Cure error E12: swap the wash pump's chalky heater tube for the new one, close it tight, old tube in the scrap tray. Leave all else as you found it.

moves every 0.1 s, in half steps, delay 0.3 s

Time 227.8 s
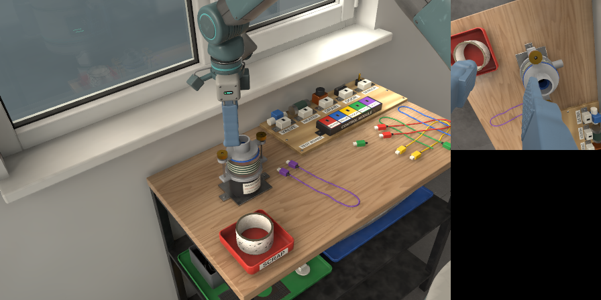C537 R498633445499600504500496600060e548518376

R504502496498500500500
hold
hold
hold
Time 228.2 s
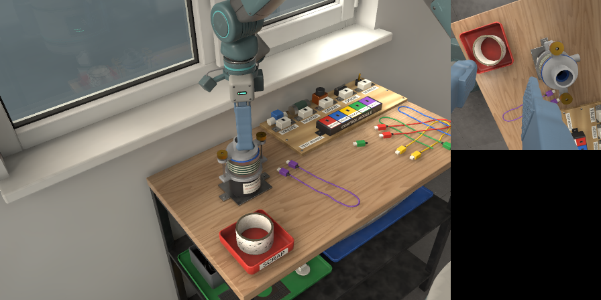C537 R502634441500600500500500600060e549517375

hold
hold
hold
hold
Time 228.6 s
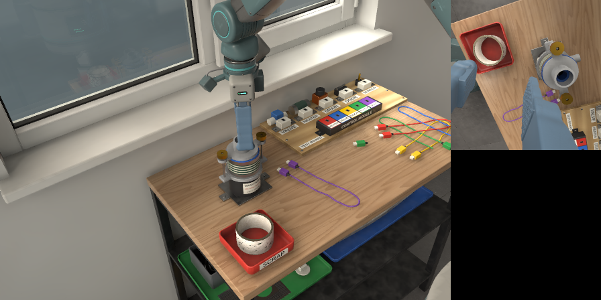C537 R502633441500600500500500600060e549517375

hold
hold
hold
hold
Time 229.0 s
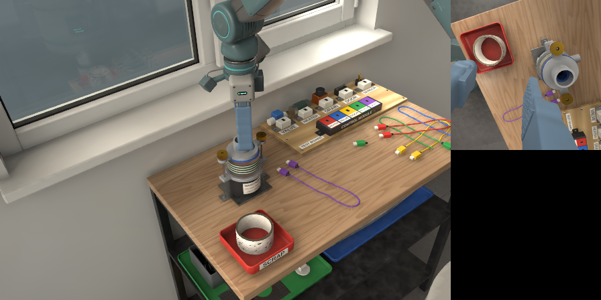C537 R502634441500600500500500600060e549517375

hold
hold
hold
hold
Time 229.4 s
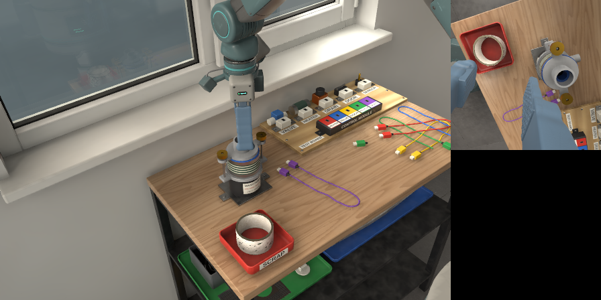C537 R502634441500600500500500600060e549517375

done
